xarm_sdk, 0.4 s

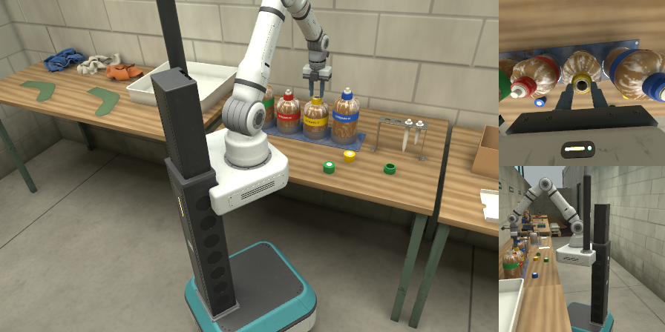R 524 219 205, 1 0 -100, 56 -83 0, 33. Base. Camera -424 -978 966, 36 72 -60, 87 -49 -8
arm.set_servo_cartesian([523.8, 218.6, 205.0, 179.8, -0.5, 34.0])
arm.set_gripper_position(254)
base.move(0.0, 0.0, 0.0)

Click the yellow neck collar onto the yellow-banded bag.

arm.set_servo_cartesian([523.7, 218.6, 187.0, 179.8, -0.5, 34.0])
base.move(0.1, 0.0, 0.0)
